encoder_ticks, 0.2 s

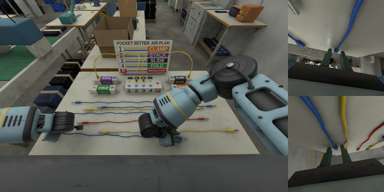R joints 113 4 -128 111 92 -100 20, 316 -170 819, -4 -74 -67, 100 -5 0, 28. L joints 112 65 -130 125 44 -102 -19, 340 473 821, 3 74 -67, -100 3 -1, 28. Torso joints 432. Base. Head 0 52. Camera 176 0 1335, 61 0 -79, 0 -100 0
3333,2098,588,3309,3093,914,2279,28,3317,2784,565,3466,2550,891,1829,28,432,0,0,2048,2048,2640

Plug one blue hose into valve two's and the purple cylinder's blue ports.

3327,2096,584,3303,3087,917,2277,28,3309,2778,565,3461,2547,897,1834,28,432,0,0,2048,2048,2640
